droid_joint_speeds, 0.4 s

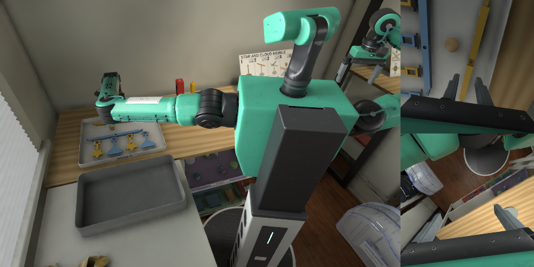R joints 130 71 -76 137 -40 112 -101, 264 -292 468, 0 0 -100, 0 100 0, 110. L joints 25 79 -30 65 82 -83 -89, 459 779 83, -2 -1 -100, 94 35 -3, 33. Torso joints 641. Base. Camera -594 240 890, 75 5 -66, 9 -100 2

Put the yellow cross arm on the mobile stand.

[0.00, 0.02, 0.01, 0.01, 0.01, 0.01, 0.00, 0.00, 0.00, -0.07, -0.01, -0.10, -0.04, 0.04, -0.14, 0.70, 0.000, 0.000, 0.000, 0.000]
